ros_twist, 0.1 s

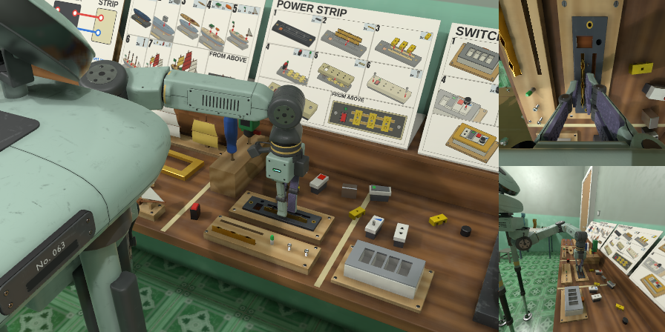R 643 -159 47, 0 -1 -100, 100 -5 0, 12. Base. Camera -268 -514 795, 75 36 -55, 43 -90 -1

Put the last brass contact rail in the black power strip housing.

twist: {linear: {x: -0.139, y: 0.090, z: 0.083}, angular: {x: 0.00, y: 0.00, z: 0.00}}
gripper: {position: 0.012}
cmd_vel: {linear: {x: 0.000, y: 0.000}, angular: {z: 0.00}}
